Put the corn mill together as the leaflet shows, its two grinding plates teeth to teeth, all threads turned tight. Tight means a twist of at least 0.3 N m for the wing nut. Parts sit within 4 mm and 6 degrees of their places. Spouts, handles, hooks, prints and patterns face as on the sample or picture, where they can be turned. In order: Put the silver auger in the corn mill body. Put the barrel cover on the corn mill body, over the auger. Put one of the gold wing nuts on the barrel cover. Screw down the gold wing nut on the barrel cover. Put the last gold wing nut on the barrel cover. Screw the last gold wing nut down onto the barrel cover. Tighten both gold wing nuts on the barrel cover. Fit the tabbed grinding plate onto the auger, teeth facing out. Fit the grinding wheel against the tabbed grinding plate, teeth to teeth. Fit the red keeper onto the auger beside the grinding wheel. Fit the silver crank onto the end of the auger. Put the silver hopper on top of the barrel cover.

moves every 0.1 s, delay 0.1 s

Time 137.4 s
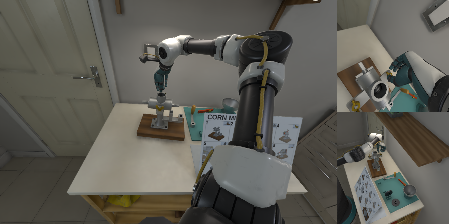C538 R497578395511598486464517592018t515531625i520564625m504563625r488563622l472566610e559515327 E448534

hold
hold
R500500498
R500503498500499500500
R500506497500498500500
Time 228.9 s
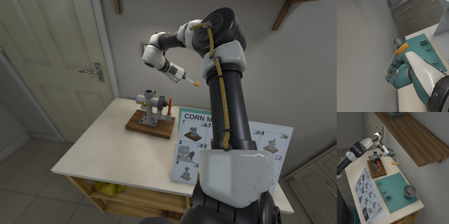C538 R522563419520550584590525464021t519527624i523564626m507561625r490543556l478542551e531508329 E448534

B551533495
B551532495
B550532496
B550532496
B550532495
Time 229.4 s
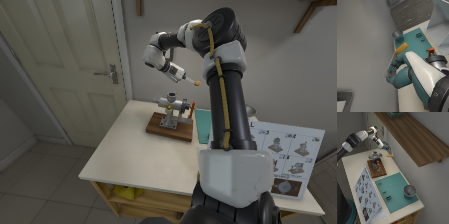C538 R522563419520550584590525464021t518527624i523564626m507561625r490543556l478542551e531508329 E448534

Rt497537483 B549531495
B548531495
B546529496
B544528496
B541526496
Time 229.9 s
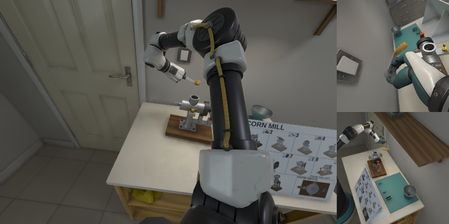C538 R522563419520550584590525464021t516527624i523564626m507562625r490543556l478542551e534508328 E448534

B539525496
B536523497
Rt497537484 B532521497
B529519497
B526516497
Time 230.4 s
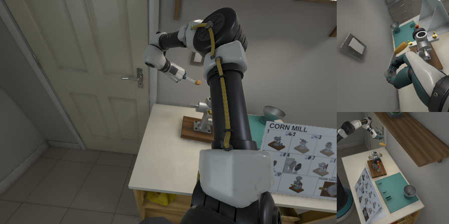C538 R522563419520550584590525464021t515527624i523564626m507562625r490543556l478542551e532508329 E448534

B522513498
B517511499
R501498498 B513509499
B509506499
hold
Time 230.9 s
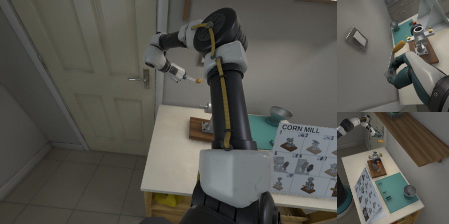C538 R523563419520550584590525464021t513527624i523564626m507563625r490543556l478542551e533508329 E448534

hold
Rt502537484i497478491
hold
hold
hold
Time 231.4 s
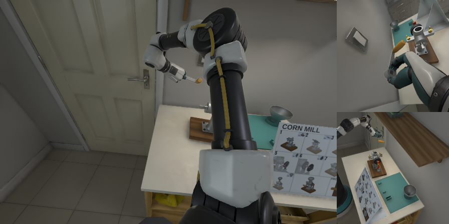C538 R522563419520550584590525464021t513527624i523564626m507563625r490543556l478542551e531508329 E448534

R500499497502502500500
R503500495504504501500
R504503493506508503500
R504505491509511505500t503536485m499481491
R505507489512515506500
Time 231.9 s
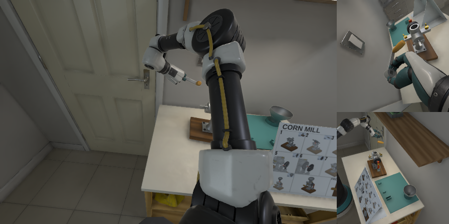C538 R524566417528542586583535456021t514527624i523564626m508563625r490543556l478542551e530509329 E448534

R506508488514517507500
R506510487516519507500
R507511486516519507500
R507510486516519508500t502537484m497482492
R507509486517519508500
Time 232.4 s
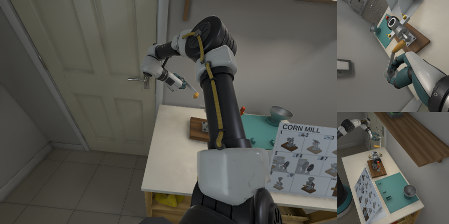C538 R528571411554522581558561445021t515527624i523564626m506562625r490543556l478542551e527512331 E448534

R506510485517520507500
R505510484517520507500
R505509484517519507500
R506508483517520506500
R506508483516520506500
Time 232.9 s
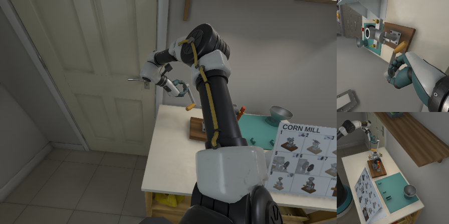C538 R532576403577508564532581451021t515527624i523564626m505562625r490543556l478542551e525516333 E448534

R505509484515519506500
R505508485515518505500
R505507485514518505500
R504507486514518505500
R504507487514518505500
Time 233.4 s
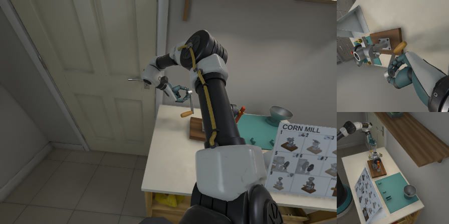C538 R535582395594503535509595469021t514527624i523564626m505562625r490543556l478542551e526519335 E448534

R505507488514517504500
R505507487514517504500
R506507488513518505500t503537484m500482490
R506506489513518505500
R508507489513517504500
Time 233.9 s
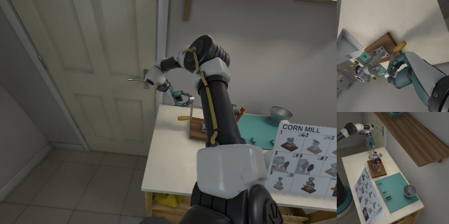C538 R538587388600506503494600494021t514527624i523564626m505562625r490543556l478542551e530521336 E448534

R509507490512516504500
R509505491510514503500
R508503493508511502500
R505502495505506501500
R502499497502502501500
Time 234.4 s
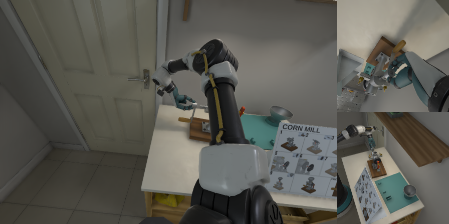C538 R542591383598512482490599513021t513527624i523564626m505562625r490543556l478542551e536523336 E448534

R501498498
hold
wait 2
R501498498501501500500
R503498498502501499500
R505497498502500499500
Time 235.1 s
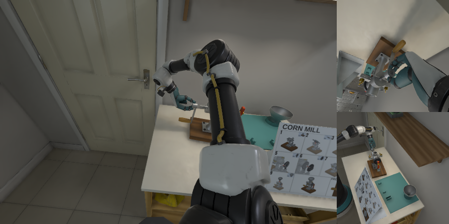C538 R542591383597512481490599514021t513527624i523564626m505562625r490543556l478542551e537523336 E448534

R505497498502500499500
R505498497503500499500
R506498497503501499500t505537484i497477490m500482491
R506498498
R506498498
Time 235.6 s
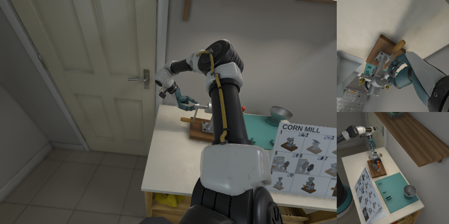C538 R545591383598511481492598518021t513527624i523564625m506562625r490543556l478542551e540523336 E448534

R505498498498500500500
R503497497494500501500
R504498497493500501500
R505498498495500501500t506537484
R504498498
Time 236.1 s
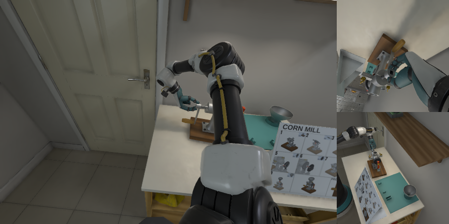C538 R547591383597511480491599511021t513527624i523563625m507563625r490543556l478542551e542524336 E448534

R504498497502500500500
R505498497503500500500
R506498497502500500500
R506498497
R506498497
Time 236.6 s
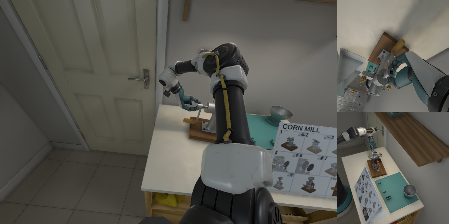C538 R550591382597511480491599512021t513527624i523563625m507562625r490543556l478542551e545524336 E448534

R505498497t507538484
R504498497
R503498498
R503498498
hold
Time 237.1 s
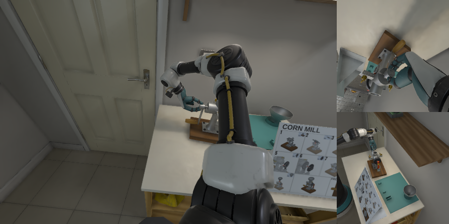C538 R552591382597511480492599512021t514527624i523563625m507562625r490543556l478542551e547525335 E448534

hold
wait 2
R500498498501500500500
R500499498502500499500
hold
R500499498502500500500
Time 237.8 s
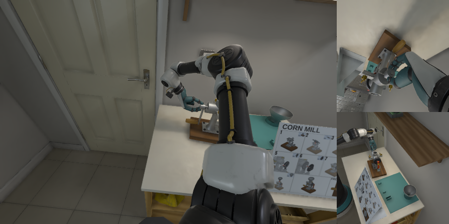C538 R552591382598510481493599514021t514527624i523563625m507562625r490543556l478542551e547525336 E448534

hold
hold
R500499499500500500500t506530489i498483494m499487494
Rt502511497i499494498m500495498
Rt500499500i500501500m500501500
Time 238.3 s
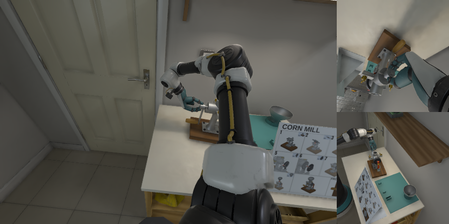C538 R552591382598510481493599515022t514526624i524563625m507562625r490543556l478542551e547525336 E448534

Rt500497500i499503500m500503500
R500498498t500496500i499505500m500505500
Rt501487500i500516500m500518500r500498503l500498504
Ri500514500m500515500r500499503l500499503
Rt501493500i501509500m500510500r500498506l501498506
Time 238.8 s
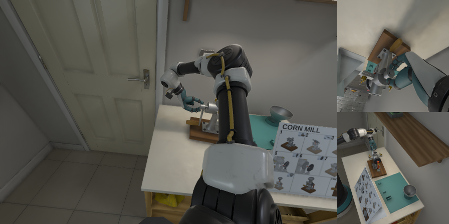C538 R552592382598510481493599515043t514517624i523574626m507574625r490542558l478541553e547525336 E448534

Rt501500500r500499503l501500503
Rr500500502l500500503
Rr500500502l500500502
R497498499t500501500
R494498499r500500502
